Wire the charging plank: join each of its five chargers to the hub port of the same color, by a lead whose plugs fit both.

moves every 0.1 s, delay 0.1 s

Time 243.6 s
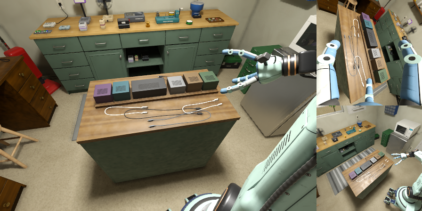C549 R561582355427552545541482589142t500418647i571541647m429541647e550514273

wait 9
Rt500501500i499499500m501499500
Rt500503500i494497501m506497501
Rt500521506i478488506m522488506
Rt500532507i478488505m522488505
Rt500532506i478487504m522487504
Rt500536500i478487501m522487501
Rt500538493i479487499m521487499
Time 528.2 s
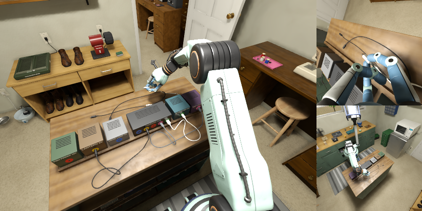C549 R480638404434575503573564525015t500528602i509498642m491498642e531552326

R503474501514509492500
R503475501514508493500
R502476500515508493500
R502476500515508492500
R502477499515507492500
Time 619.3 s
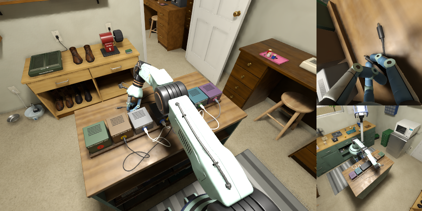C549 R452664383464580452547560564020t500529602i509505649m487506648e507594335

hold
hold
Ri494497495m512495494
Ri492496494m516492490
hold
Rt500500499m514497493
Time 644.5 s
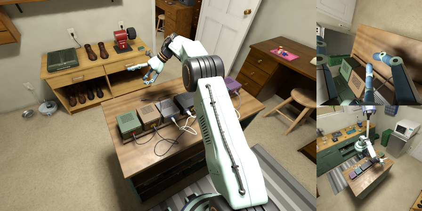C549 R475628408435574483572567518079t500395634i517509647m483510647e528568335

hold
Rt500499499
Rt500499499
hold
Rt500499499
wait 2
R501522504500502500500
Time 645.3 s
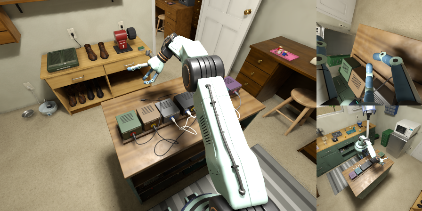C549 R475628408435574483572567518080t500394633i517509647m483510647e528568335

R501545508500505500500
R500555508500507500500
R500549505501507500500
R501529501501504500500
R501510500
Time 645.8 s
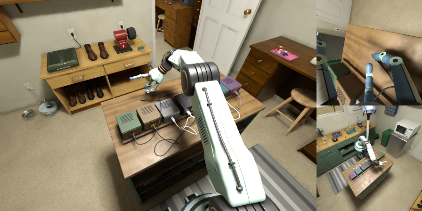C549 R475649412434574489573567512080t500393632i517509647m483510647e528576337

hold
hold
Rt500507505
Rt500499500
hold
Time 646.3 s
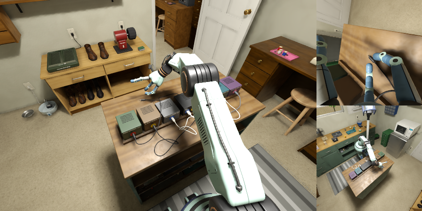C549 R475652412434574490573567511078t500397635i517509647m483510647e528576338

Rt500497498
Rt500501500
hold
Rt500501500
Rt500499499
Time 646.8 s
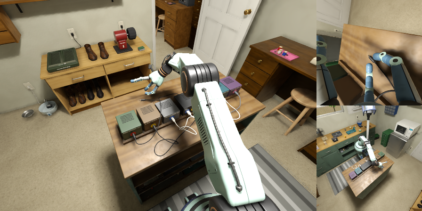C549 R475652412434574490573567511079t500395633i517509647m483510647e528576338

Rt500498499
hold
hold
Rt500506505
Rt500501500
hold
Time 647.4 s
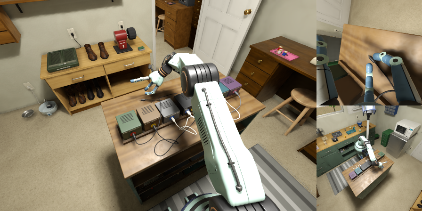C549 R475652412434574490573567511079t500396635i517509647m483510647e528576338

Rt500497498
Rt500498499
hold
Rt500502501
hold
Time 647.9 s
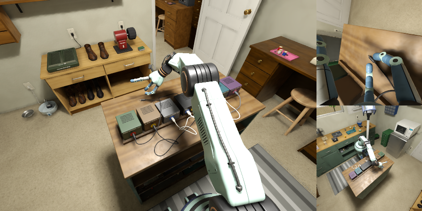C549 R475652412434574490573567511081t500393633i517509647m483510647e528576338

Rt500501500
Rt500499499
Rt500498499
hold
Rt500513509
Rt500501501
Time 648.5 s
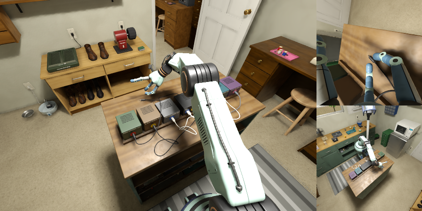C549 R475652412434574490573567511081t500393632i517509647m483510647e528576338

hold
hold
Rt500498498
hold
hold
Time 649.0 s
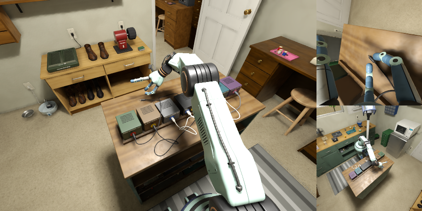C549 R475652412434574490573567511080t500394634i517509647m483510647e528576338

Rt500499499
hold
hold
R497506494500501500500
R494511488
R493513487500502499500
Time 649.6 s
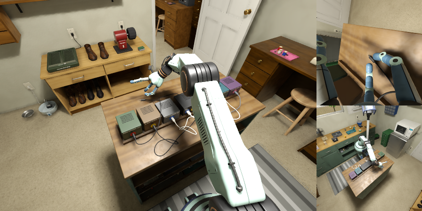C549 R474654410434574490573567511080t500394633i517509647m483510647e528575337

R494514488
R495516490
R497516494
R499510497
hold
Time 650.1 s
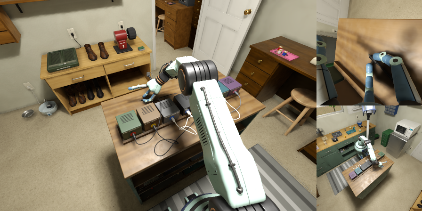C549 R472661405434575491574566510080t500394633i517509647m483510647e526573336

hold
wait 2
R499502501
R499503501500500501500
R500504500
R500503500
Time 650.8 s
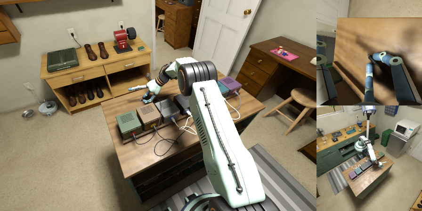C549 R472663405434574491574567510080t500394633i517509647m483510647e526574336

R500503500
R500504500
R500504500
R500500500
Ri500502501
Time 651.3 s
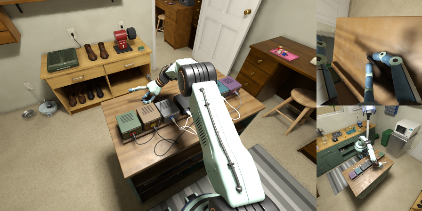C549 R472664405433574491573567510079t500394633i516508646m483509646e525575337

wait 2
Ri501502500
hold
Ri502502500
R501501500i502502500
R501502500
R500504500m499500501
R500504500i500503502
R500500500i500504503m498503502
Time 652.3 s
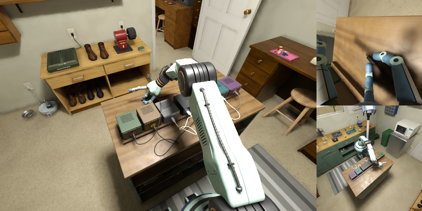C549 R472664405433574491573567510079t500394633i517509646m484508646e526575337

Ri500506504m498505502
Ri500507503m498507501
Ri501507502
hold
hold
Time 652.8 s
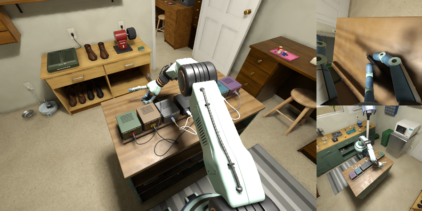C549 R472663405433574492573567510081t500394633i516510648m483511647e526575337

Ri492495498m509494499
Ri490493498m509493500
Ri491494498
Ri495498499m503500501
Rm503503501
Ri495500499m502503500
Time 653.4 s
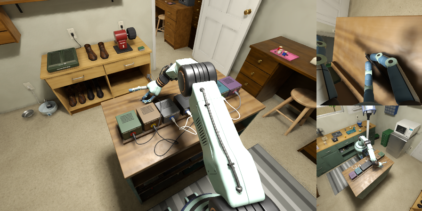C549 R472664405433574491573567510072t500394633i511505648m487505648e526575337

hold
hold
hold
Ri487494492m514494492
Rm515493491
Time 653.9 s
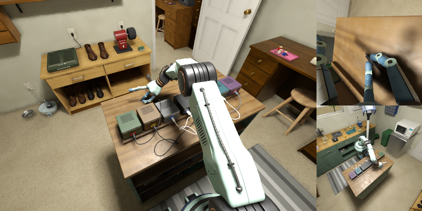C549 R472664405433574491573567510072t500394633i511505648m487506649e526575337

hold
Ri489500495m513496493
Ri489502496m513498494
hold
hold
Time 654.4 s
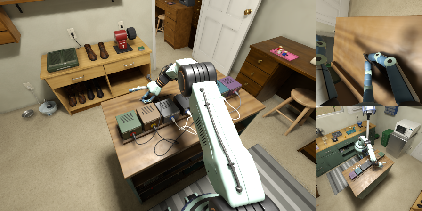C549 R472664405433574491574567510070t500394633i510500646m488503647e526575337

hold
hold
R500501500
R500502500
R500502500
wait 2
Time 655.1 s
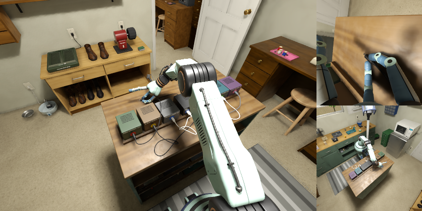C549 R472665405433574491574567510070t500394633i510501646m488503647e526575337

hold
Ri485497491m516495490
Rm516494490
hold
Ri486499493m516497492
Ri486500494
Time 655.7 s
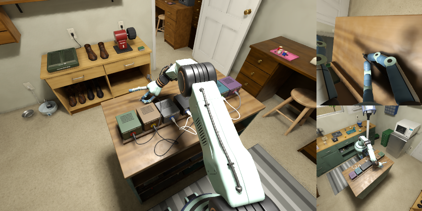C549 R472665405433574491574567510069t500394633i510498645m488501646e526575337

hold
Ri487501494
hold
hold
Rm517495490
hold
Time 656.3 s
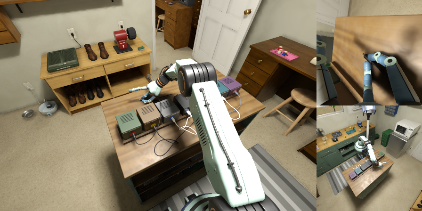C549 R472665405433574491574567510069t500394633i510499645m489501646e526575337

hold
hold
hold
Rm516496490
hold
hold
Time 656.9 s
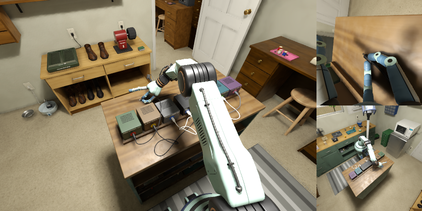C549 R472665405433574491574567510069t500394633i511499645m489501645e526575337

hold
Ri483498490m517495489
Ri482497490m518495489
Ri483498490
hold
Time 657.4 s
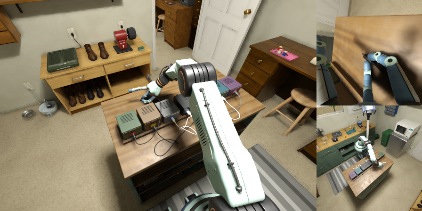C549 R472665405433574491574567510069t500394633i511498644m489500644e526575337

Ri483500491
Ri484500492
hold
hold
hold
R504477501500502500500
